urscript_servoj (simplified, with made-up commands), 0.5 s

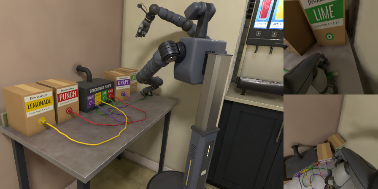R joints 126 -9 -83 70 97 -85 118, 455 228 543, -8 54 -84, 89 -34 -30, 16, tips 16 25 106, 17 68 108, 6 43 74, -10 40 66, -22 39 60. L joints 51 4 -87 67 9 -82 138, 597 -8 2, 33 -23 -91, -59 -81 0, 30, tips 16 -16 107, 16 -77 108, 6 -43 74, -10 -40 66, -21 -39 60. Torso joints 870. Base. Camera -729 903 523, 80 -52 -30, -52 -85 8
right: servoj([2.2015, -0.1610, -1.4525, 1.2289, 1.6910, -1.4775, 2.0604])
right: rq_move(214)
right: set_thumb([0.016, 0.025, 0.106])
right: set_index([0.017, 0.068, 0.108])
right: set_middle([0.006, 0.043, 0.074])
right: set_ring([-0.010, 0.040, 0.066])
right: set_little([-0.022, 0.039, 0.060])
left: servoj([0.8901, 0.0720, -1.5113, 1.1778, 0.1656, -1.4277, 2.4031])
left: rq_move(176)
left: set_thumb([0.016, -0.016, 0.107])
left: set_index([0.016, -0.077, 0.108])
left: set_middle([0.006, -0.043, 0.074])
left: set_ring([-0.010, -0.040, 0.066])
left: set_little([-0.021, -0.039, 0.060])
set_torso([0.870])
set_base([0.000, 0.000, 0.0000])

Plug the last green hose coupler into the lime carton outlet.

right: servoj([2.2015, -0.1600, -1.4523, 1.2299, 1.6911, -1.4776, 2.0606])
right: rq_move(215)
right: set_index([0.017, 0.069, 0.107])
right: set_middle([0.006, 0.044, 0.074])
right: set_little([-0.021, 0.039, 0.059])
left: servoj([0.8892, 0.0692, -1.5087, 1.1810, 0.1717, -1.4371, 2.3970])
left: rq_move(179)
left: set_thumb([0.016, -0.017, 0.107])
left: set_index([0.016, -0.078, 0.107])
left: set_middle([0.006, -0.044, 0.074])
left: set_little([-0.022, -0.039, 0.059])
